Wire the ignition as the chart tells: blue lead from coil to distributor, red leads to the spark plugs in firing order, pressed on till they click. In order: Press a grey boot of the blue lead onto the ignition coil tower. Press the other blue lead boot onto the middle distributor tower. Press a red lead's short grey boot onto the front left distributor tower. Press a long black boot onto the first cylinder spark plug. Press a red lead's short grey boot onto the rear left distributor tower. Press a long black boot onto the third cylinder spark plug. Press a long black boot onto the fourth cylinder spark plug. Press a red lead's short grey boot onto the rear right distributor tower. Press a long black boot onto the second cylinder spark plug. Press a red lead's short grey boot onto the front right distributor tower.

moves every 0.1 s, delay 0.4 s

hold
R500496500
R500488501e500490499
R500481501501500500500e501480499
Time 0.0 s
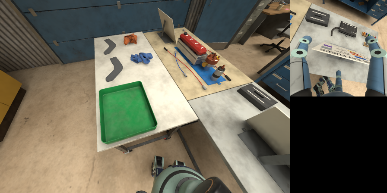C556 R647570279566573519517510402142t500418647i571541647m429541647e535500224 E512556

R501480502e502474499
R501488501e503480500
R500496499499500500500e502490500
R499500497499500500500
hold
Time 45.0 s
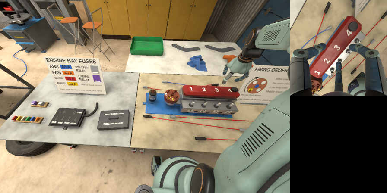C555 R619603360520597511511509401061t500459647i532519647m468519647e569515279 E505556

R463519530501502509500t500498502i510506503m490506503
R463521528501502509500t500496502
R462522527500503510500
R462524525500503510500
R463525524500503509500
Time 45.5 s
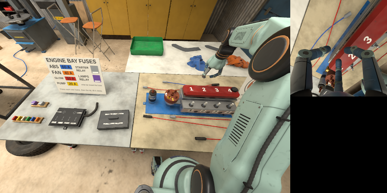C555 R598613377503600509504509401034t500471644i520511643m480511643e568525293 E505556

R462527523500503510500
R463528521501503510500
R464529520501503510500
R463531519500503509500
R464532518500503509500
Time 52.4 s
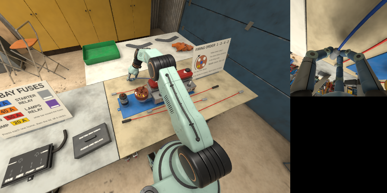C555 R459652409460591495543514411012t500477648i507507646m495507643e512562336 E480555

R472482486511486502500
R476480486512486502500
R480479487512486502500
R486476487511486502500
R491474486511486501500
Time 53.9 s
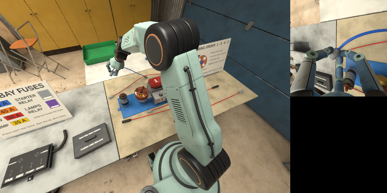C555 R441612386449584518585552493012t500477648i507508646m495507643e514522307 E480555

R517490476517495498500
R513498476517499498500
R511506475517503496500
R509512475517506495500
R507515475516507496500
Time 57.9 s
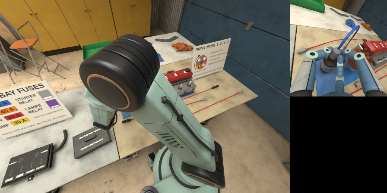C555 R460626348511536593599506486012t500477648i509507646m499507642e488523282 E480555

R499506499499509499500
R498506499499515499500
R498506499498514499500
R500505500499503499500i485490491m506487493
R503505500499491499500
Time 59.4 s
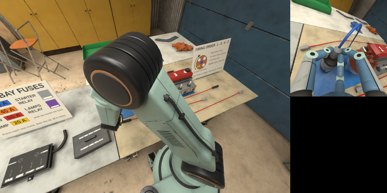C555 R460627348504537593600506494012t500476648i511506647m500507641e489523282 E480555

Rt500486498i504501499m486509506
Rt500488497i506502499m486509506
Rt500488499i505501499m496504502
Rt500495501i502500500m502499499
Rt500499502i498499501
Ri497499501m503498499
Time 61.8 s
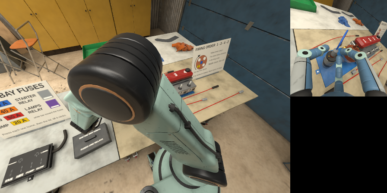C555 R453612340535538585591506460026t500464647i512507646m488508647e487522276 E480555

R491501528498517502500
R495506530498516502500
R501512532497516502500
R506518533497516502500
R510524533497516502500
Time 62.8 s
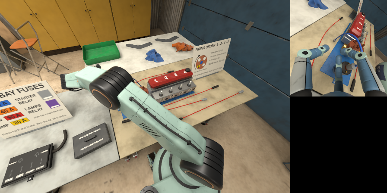C555 R450620368576550541546502411026t500464647i512507646m488507647e472557301 E480555

R527537523499512503500
R527535520499512503500
R525532517499510503500
R523528514499508503500
R519523510500507502500
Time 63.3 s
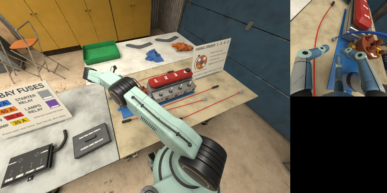C555 R463640383581556517521500402026t500464647i512507646m488507647e475581316 E480555

R515517507500505502500
R508510503
R503503501500501500500
hold
hold
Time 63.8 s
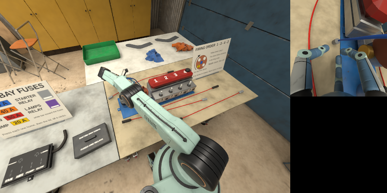C555 R475654389580560504505499400026t500464647i512507646m488507647e481598323 E480555

hold
hold
R502503501504503500500
R506505501508506500500
R508507501509508500500
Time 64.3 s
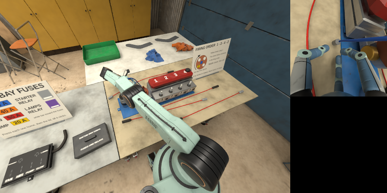C555 R476655389580560503504499400026t500464647i512507646m488507647e482599323 E480555

R508507501510509500500
R508507501510508500500
R507505500507506500500
R504503500504504500500
hold
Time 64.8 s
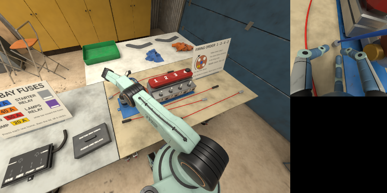C555 R479658389581559502493513401026t500464647i512507646m488507647e483598324 E480555

hold
hold
hold
R494494498499497500500
R488487496497494499500
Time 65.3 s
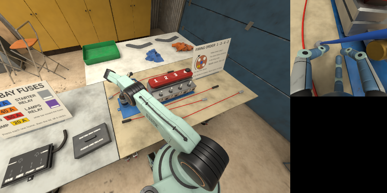C555 R481659389581559502487520403026t500464647i512507646m488507647e484596325 E480555

R483481493495491498500
R479478492494489498500
R477475490494488498500
R477475489494488497500
R479475489494488497500
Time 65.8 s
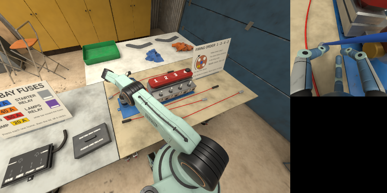C555 R475653387581558507498515401026t500464647i512507646m488507647e481592323 E480555

R482479490494490497500
R486482492495492498500
R489487493496494498500
R494492496498496499500
R498498499
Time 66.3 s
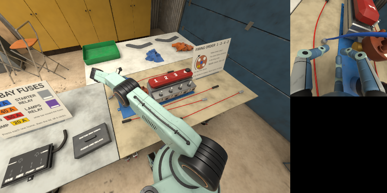C555 R464641383581556517518504402026t500464647i512507646m488507647e475582316 E480555

hold
R500500500
hold
hold
R499500503500496499500
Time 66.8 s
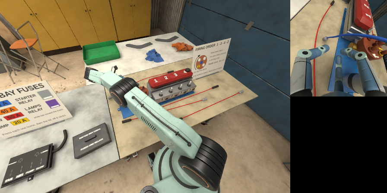C555 R461637381581555520524500403026t500464647i512507646m488507647e474579314 E480555

R497499506499492499500
R495498508498489499500
R495498510498486499500
R495497512498484499500
R495497513497482498500
R495497514497482498500
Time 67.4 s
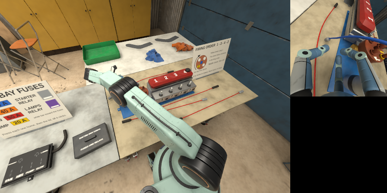C555 R460637384579554528534498406026t500464647i512507646m488507647e474576313 E480555

R496496514497482499500
R498495515497482499500
R500494515497483498500
R500495516497482498500
R500495516497482499500
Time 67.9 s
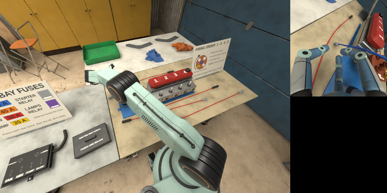C555 R458635392568555549562492422026t500464647i512507646m488507647e476564311 E480555

R502494515497482499500
R502494514497482498500
R502494514497482498500
R503495515497482499500
R504495515497482499500
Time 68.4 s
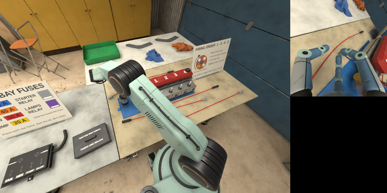C555 R457632401551556565584485448026t500464647i512507646m488507647e482552311 E480555

R505495513497483499500
R505495513497482499500
R505496513497482498500
R505496513497482498500
R506497512497483499500
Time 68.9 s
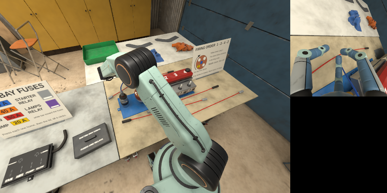C555 R459630409528560575596480480026t500464647i512507646m488507647e491542312 E480555

R507497511498482499500
R507498510497482499500
R507499510497482499500
R508500509497482499500
R509501508497482498500
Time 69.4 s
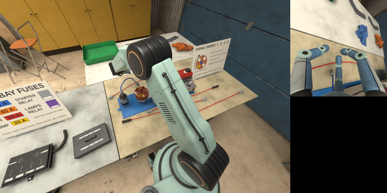C555 R461628416504563577596477514026t500464647i512507646m488507647e501535313 E480555

R509501507498482498500
R509502506498482499500
R511503505498482499500
R512504504498482500500
R511505504499481500500
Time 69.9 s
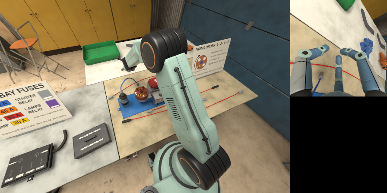C555 R464629421481568571585476547026t500464647i512507646m488507647e510532317 E480555

R511506503501481501500
R513507501501481501500
R514507500500482500500
R513508499500482500500
R513509498501481500500
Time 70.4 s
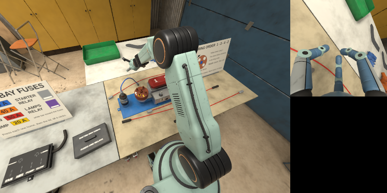C555 R469632422458570558563477574026t500464647i512507646m488507647e519534322 E480555

R513508498501481500500
R514508497500481499500
R514509496500482499500
R514510496500482499500
R513509496500482500500
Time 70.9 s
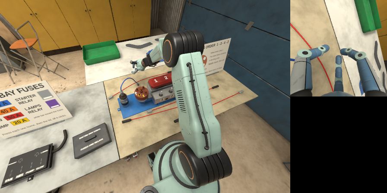C555 R477636421439569538530476592026t500464647i512507646m488507647e527539328 E480555

R513508496500481500500
R514509495501481499500
R514509494501482499500
R514508494500482499500
R513508494500481499500
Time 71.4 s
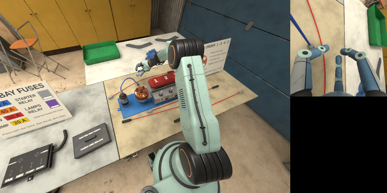C555 R483640418431570517499475597026t500464647i512507646m488507647e533548335 E480555

R513508494501482499500
R512507494500484499500
R510506495500486499500
R508506496500488499500
R506504496500491499500
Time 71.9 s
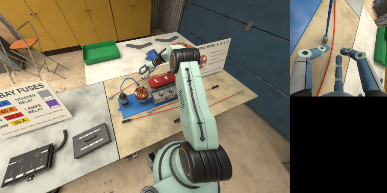C555 R490645414430571494465474590026t500464647i512507646m488507647e538560341 E480555

R503502497
R501500499500499500500
hold
hold
R489510496
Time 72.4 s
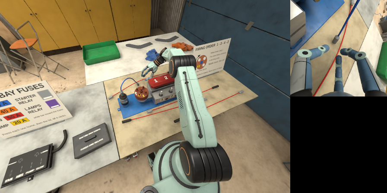C555 R494647412434572481448475582026t500464647i512507646m488507647e539568344 E480555

R478520492501501499500
R475523491
R479519491501501499500
R487512494
R496504498500501500500
hold
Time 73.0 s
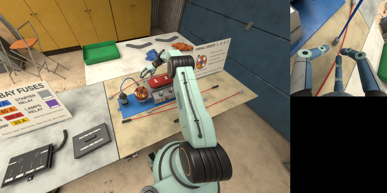C555 R488653409434573481449474582026t500464647i512507646m488507647e535568344 E480555

R500500500
hold
hold
R499500500
R497502499
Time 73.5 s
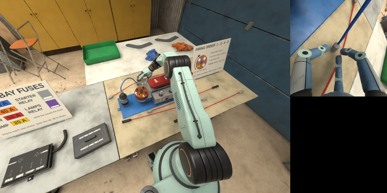C555 R484657407434573482449474582026t500464647i512507646m488507647e533568343 E480555

R493505497
R489508496499499500500
R490508496
R494506497
R497503499
hold
